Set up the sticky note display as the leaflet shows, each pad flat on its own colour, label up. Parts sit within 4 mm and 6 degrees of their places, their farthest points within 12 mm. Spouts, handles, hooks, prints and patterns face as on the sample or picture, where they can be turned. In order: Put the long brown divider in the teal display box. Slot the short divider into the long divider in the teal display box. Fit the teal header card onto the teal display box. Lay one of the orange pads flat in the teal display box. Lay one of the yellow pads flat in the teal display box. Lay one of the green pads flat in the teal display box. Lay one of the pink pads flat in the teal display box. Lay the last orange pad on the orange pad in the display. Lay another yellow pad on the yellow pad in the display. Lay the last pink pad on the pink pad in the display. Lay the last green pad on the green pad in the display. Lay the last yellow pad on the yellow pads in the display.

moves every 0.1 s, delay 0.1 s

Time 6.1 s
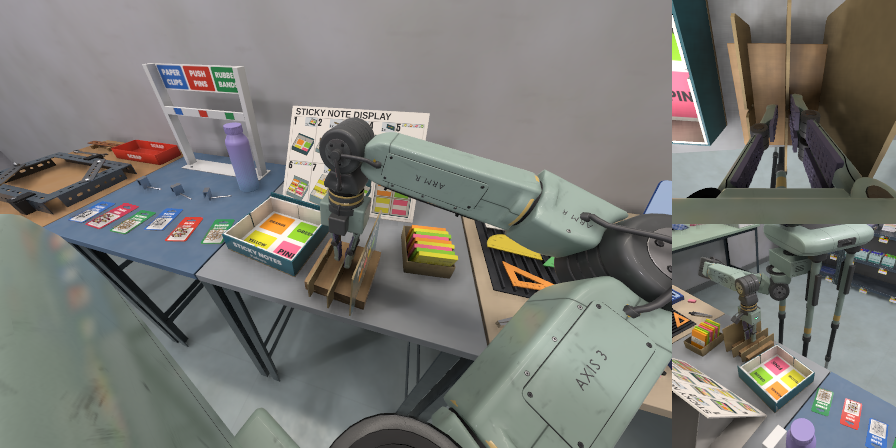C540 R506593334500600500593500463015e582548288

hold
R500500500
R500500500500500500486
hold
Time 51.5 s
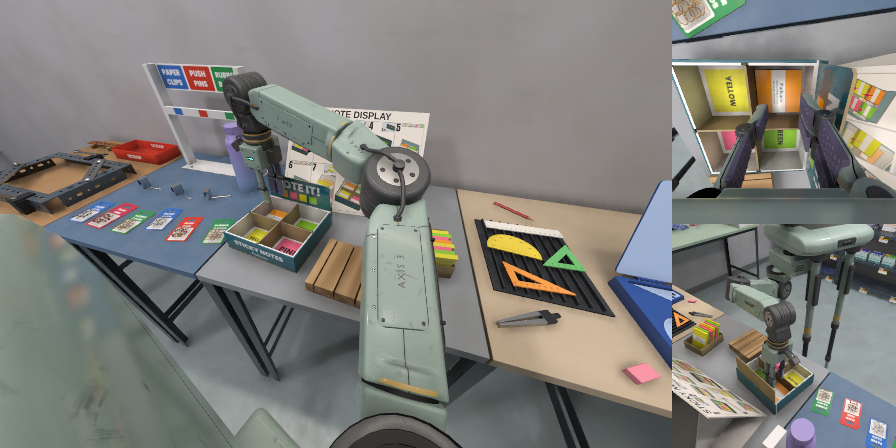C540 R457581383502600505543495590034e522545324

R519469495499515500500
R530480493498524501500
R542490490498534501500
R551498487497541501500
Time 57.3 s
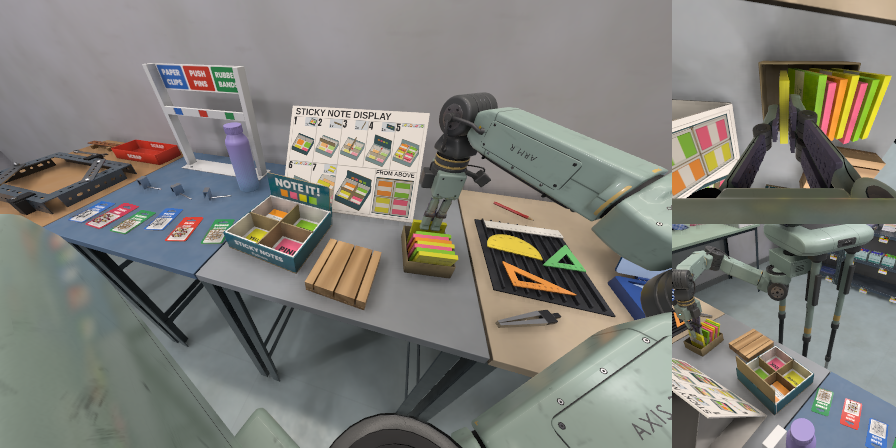C540 R560587357500600500483500402010e587542272

R498459500500498500500
R486463501499490500500
R473476501498480501500
R458490502498470502500
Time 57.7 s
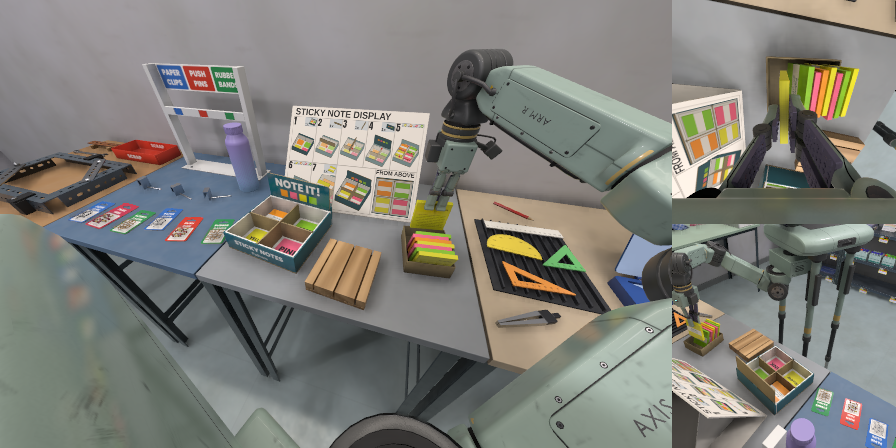C540 R557572357500600499489499401010e583536275

R447499501498462502500
R442502501497459502500
R442502501497458503500e485512534
R441503501498457505500
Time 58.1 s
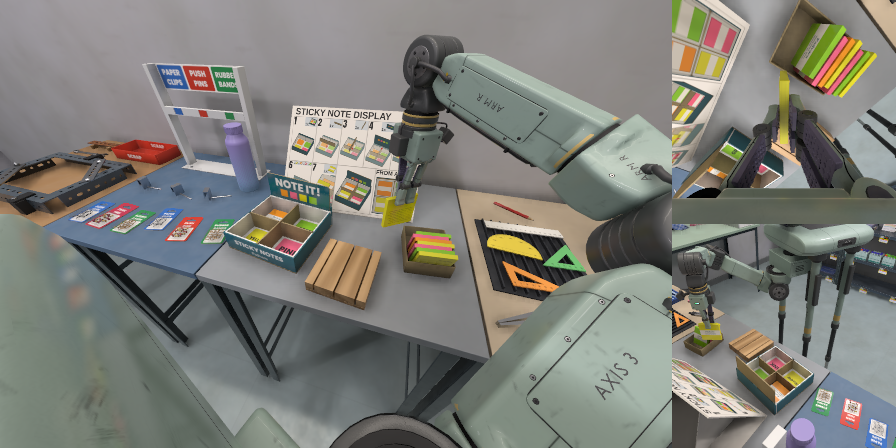C540 R536569358498600495541496409010e578536285

R442503502498458506500
R441502502498458506500
R440502501499458506500
R441503501499458506500
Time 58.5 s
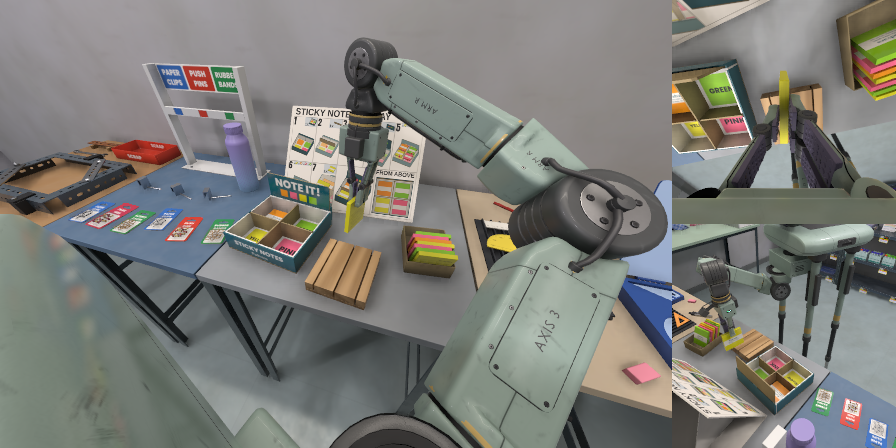C540 R510570358496599490588499453010e568542301

R444502501499459507500
R443502501500460508500e464505526
R442502502500459508500e460502523
R441502502500458509500e456505523
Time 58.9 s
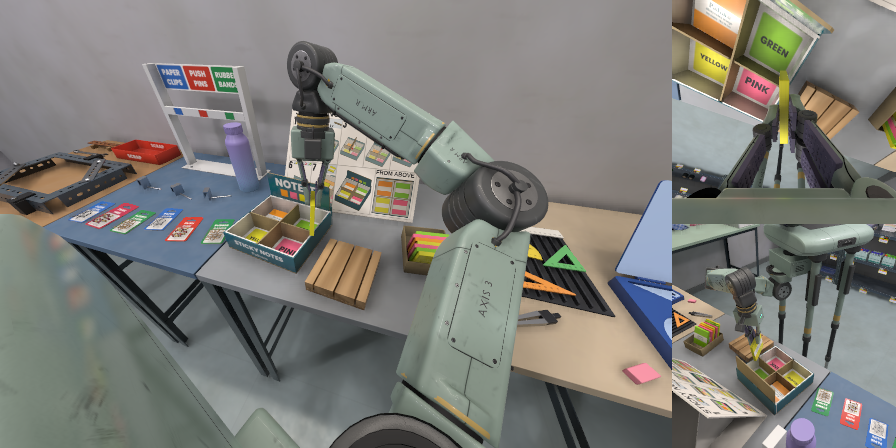C540 R488571359494599485599507507010e552545314

R441503501500458510500e455508521
R443502501501459510500e455501515
R447502501501463509500e456501511
R457501501501470508500
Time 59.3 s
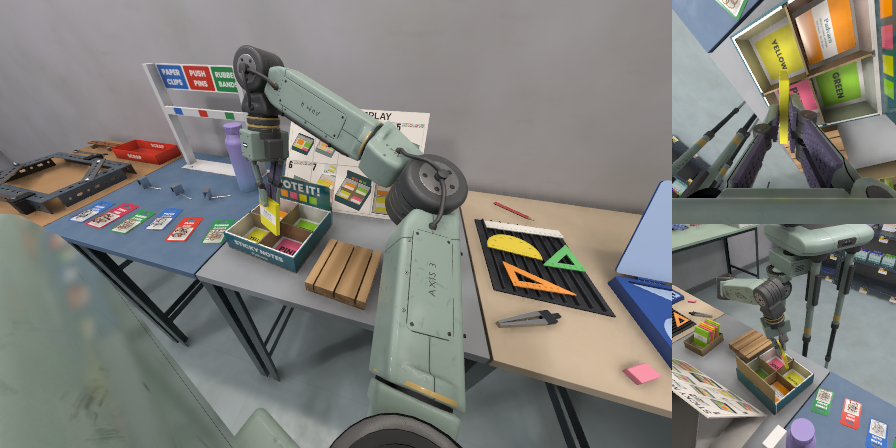C540 R459572359491598480569521569010e532547323

R473502501501481506500
R488501501501491503500
R496500500501497501500
hold
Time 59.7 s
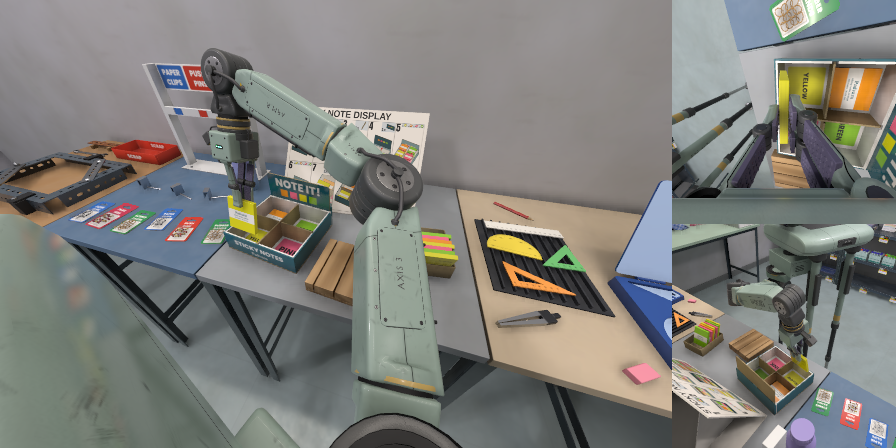C540 R445573359490597477541525588010e520549326

hold
hold
hold
R500507500
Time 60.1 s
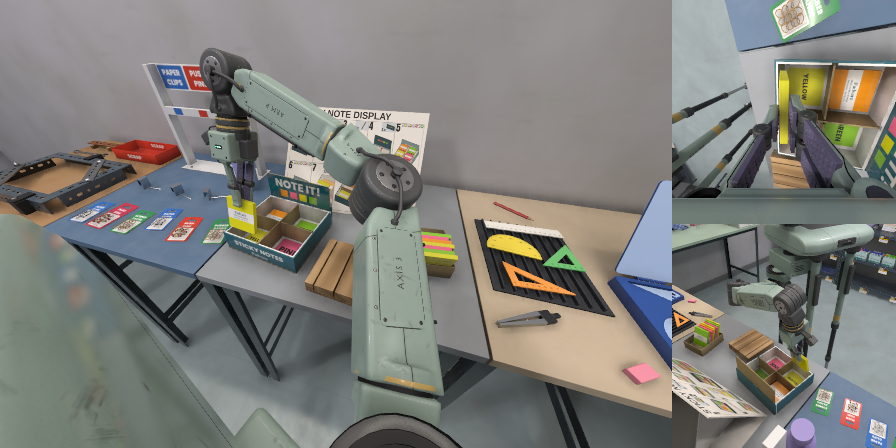C540 R445573359490597478541524588010e520548326

R500515499
R500526497
R499533496e512511502
R498529496e511503499
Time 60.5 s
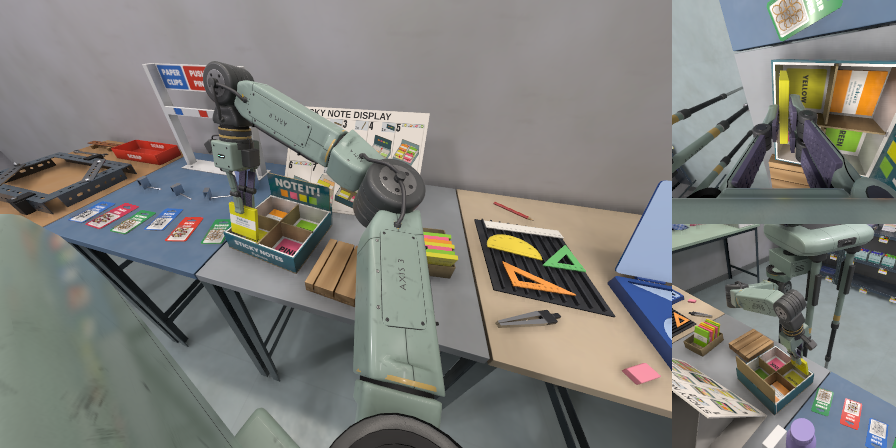C540 R445579359490597478541524588010e522552327

R499520497500500501505e509501499
R499510498
hold
R500500500
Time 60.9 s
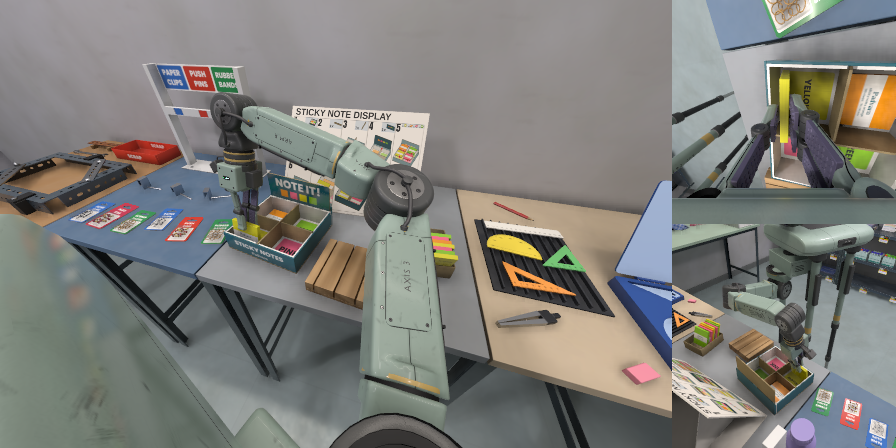C540 R444589358489597478541524588015e526553327

R500500500501500499507
R501502502505500497500
R502503505510500495516
R503504506512500495500
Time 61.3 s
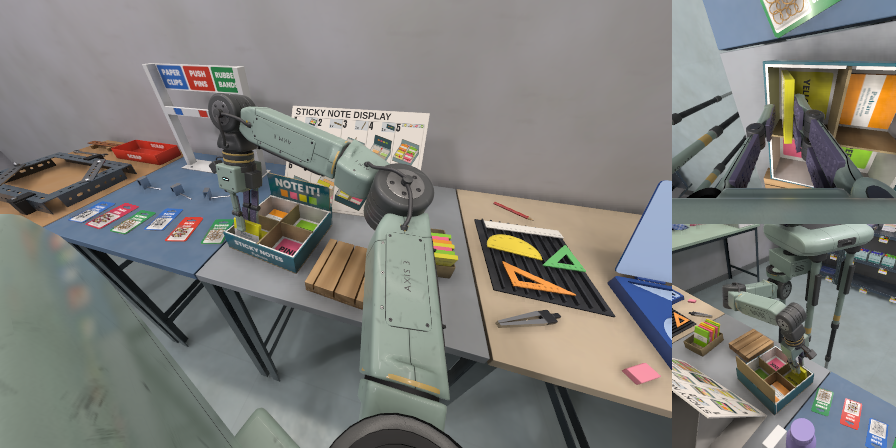C540 R445589358491598481541521589022e526552326

R503506505512500495519
R502508505511500495500
R502509505509500496512
R502510504505500497500
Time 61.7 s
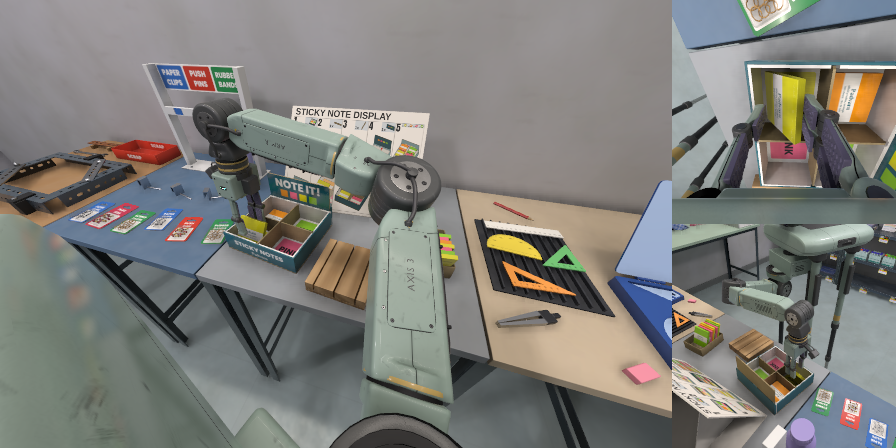C540 R446592360499600499542501591044e527548325

R502510504503500498500
R501507502
hold
hold
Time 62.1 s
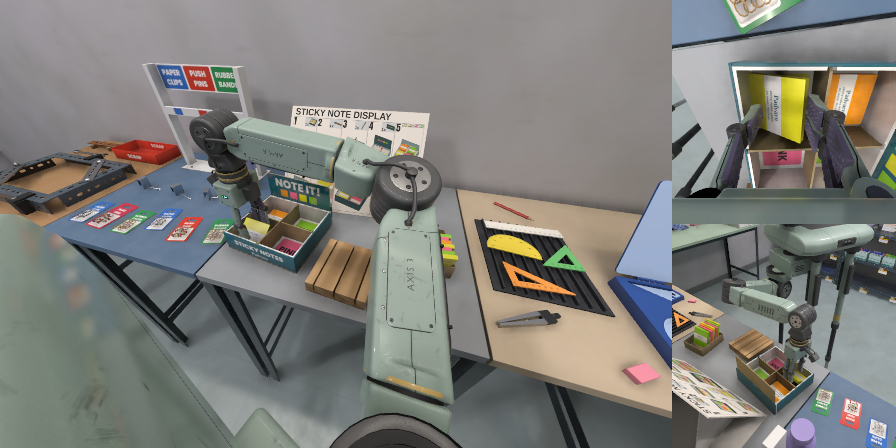C540 R446596362502600505542495591052e527548325

R500500500
R500499500
R500493500
R502486500500501500472
R513481499499510501500
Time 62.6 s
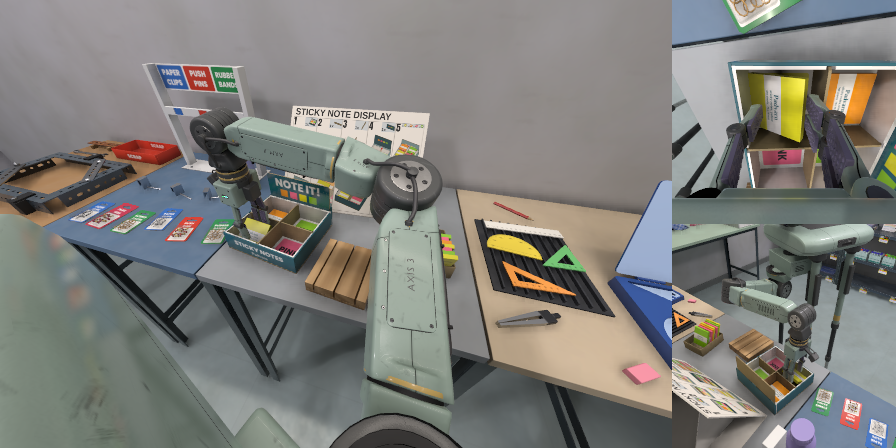C540 R447595362502600504542495591052e527548325

R527480498499521501500
R541484497498531502500
R551490497497538502500
R555493497497541501500
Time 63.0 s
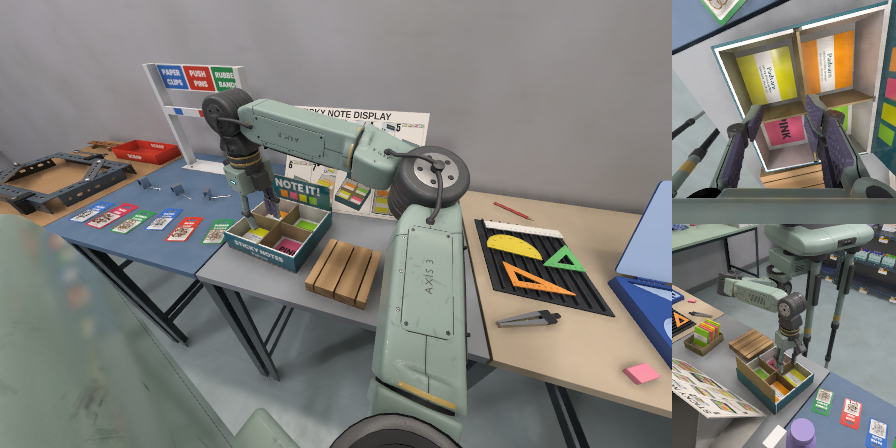C540 R455588361502600503561496579051e536543320

R556493496497542500500e540493477
R557493496496543500500e539503480
R556494497496542499500e535503479
R555494497496542499500e531494474
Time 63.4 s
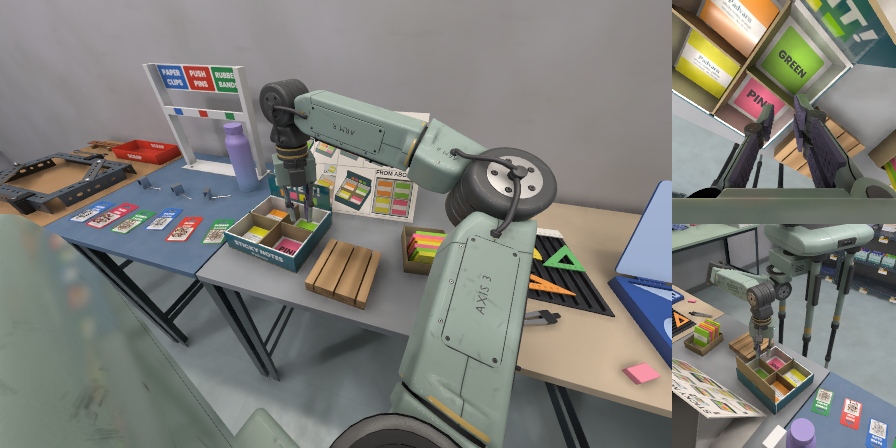C540 R482583360500600498598501520024e555541311

R556493496496542498500e529490470
R556493496496542497500e525491471
R555493497496542497500e524501477
R556493497496542497500e522502477
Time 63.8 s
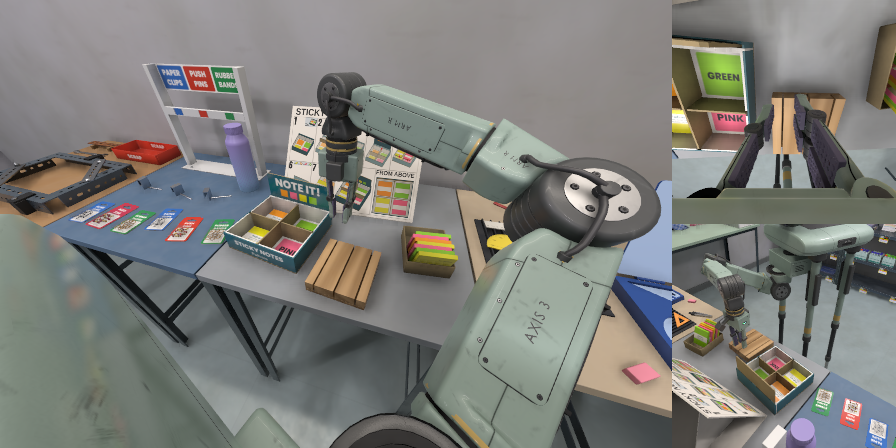C540 R506581358499600493590498457024e568538298

R557494496496542496500e517495475
R554493496496541495500
R555493496496542495500
R554494497496540495500e508494482
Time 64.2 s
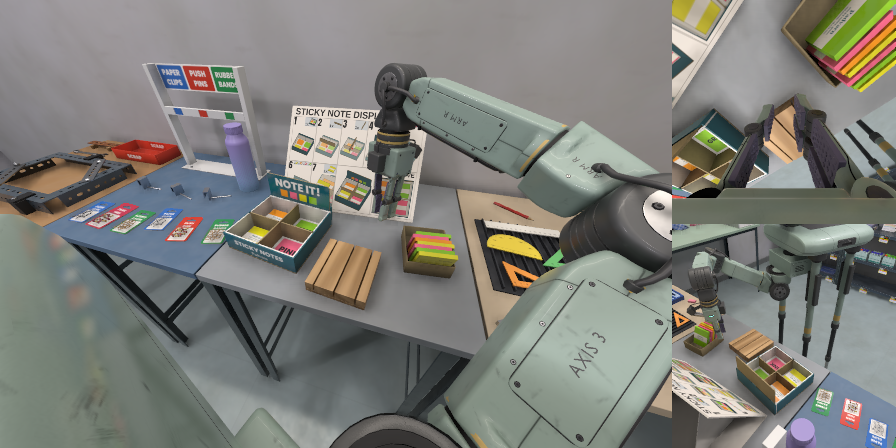C540 R531578356498599488546490412024e576537287

R553494497496539494500e509503489
R539495498497529495500e506503494
R525497498498519497500
R512498499499510498500
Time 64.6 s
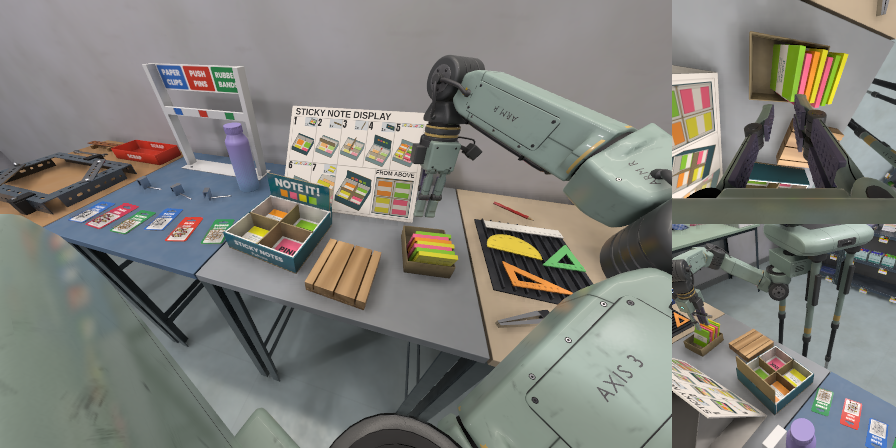C540 R553575355496599484492483402024e580536281

hold
hold
hold
hold
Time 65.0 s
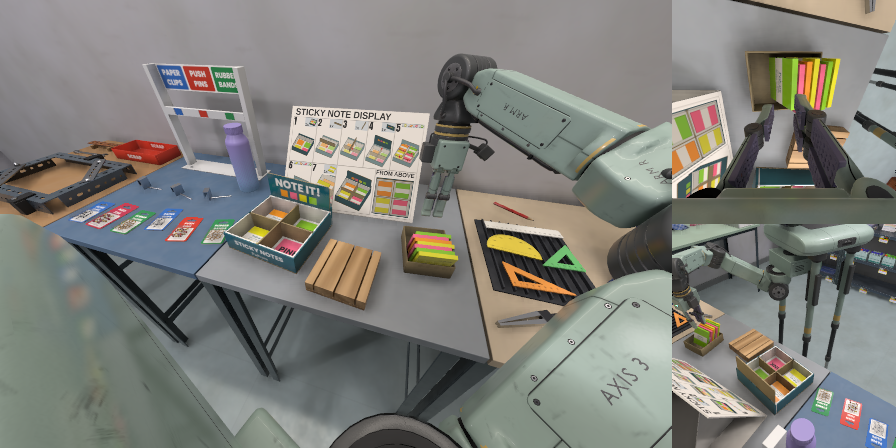C540 R556575355496598483483483403024e580536280

R502505499497500500500
R504512498495500501500
R506520496492500501500
R508526495489500502500
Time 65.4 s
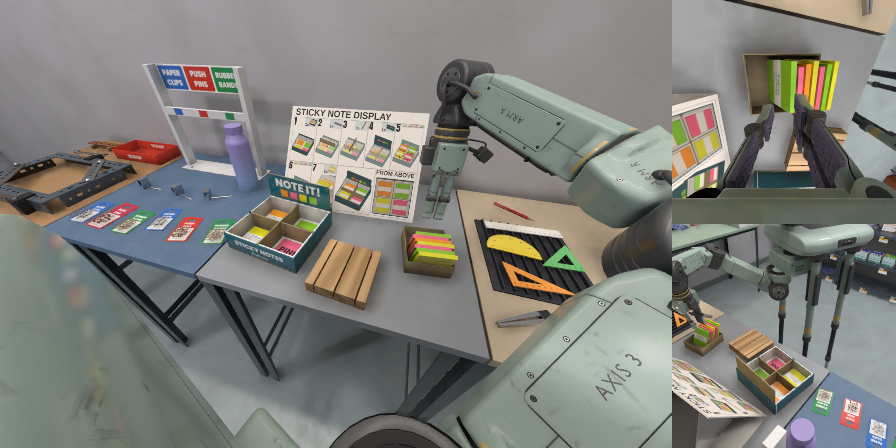C540 R557577354496598479483479404024e580537281

R507521496491500502500
R505516497494500501500
R502509498
R501506500
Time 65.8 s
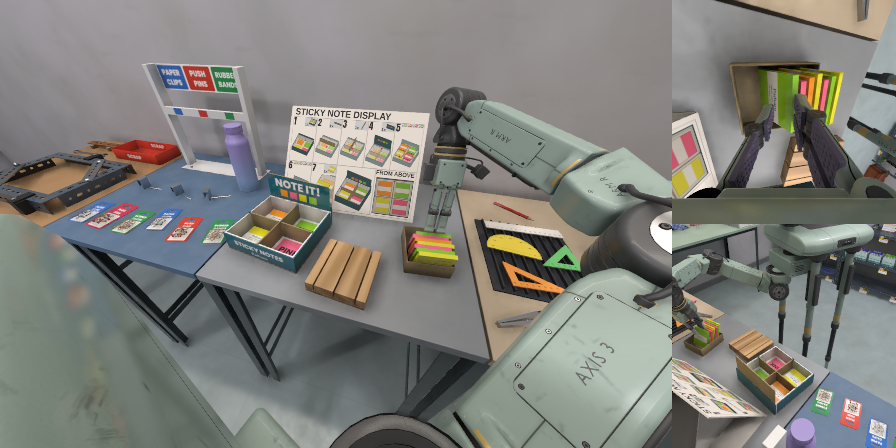C540 R560586352494594467484466407024e581542285

R502502507
R503500514
R503501517
R503501516501500500500
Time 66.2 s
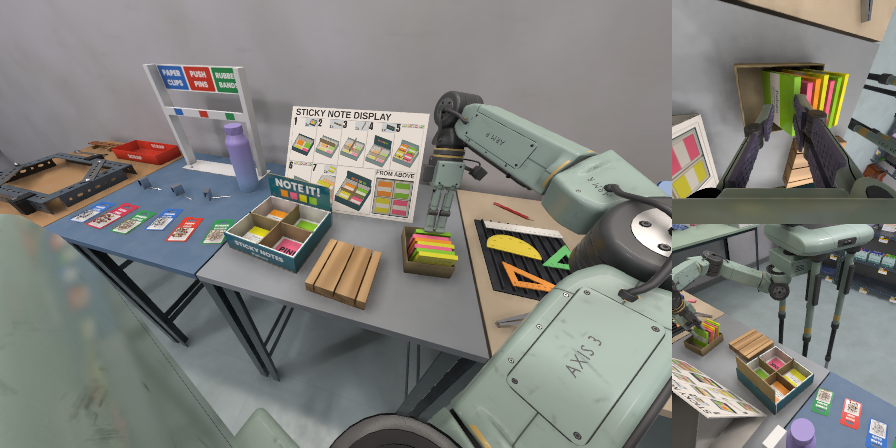C540 R560587355494594466484466408025e580543288

R502497510508500499500
R501492503515500497500
R500492495516500497500
R498495490515500497500
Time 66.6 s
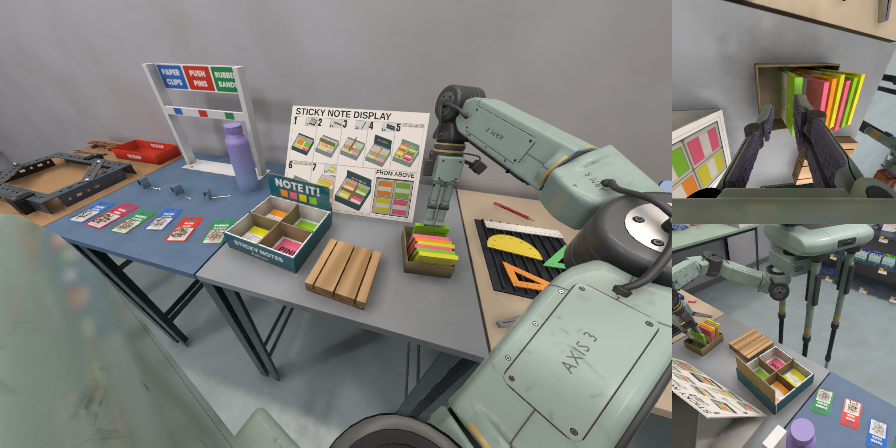C540 R561585359496597476483476404024e580541286

R498498489514500498500e517500466
R498498489513500498500e518509471
R499498493508500499500e511508483
hold
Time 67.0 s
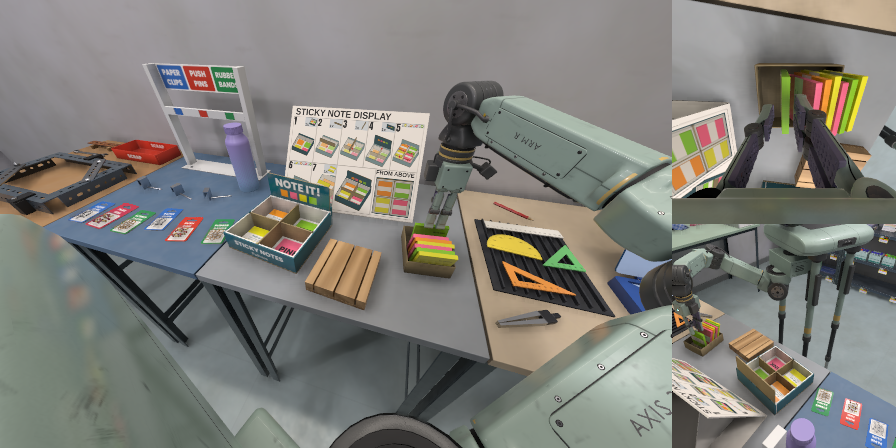C540 R560584355500600498483498402024e587541272

hold
hold
R500502500
R500510500
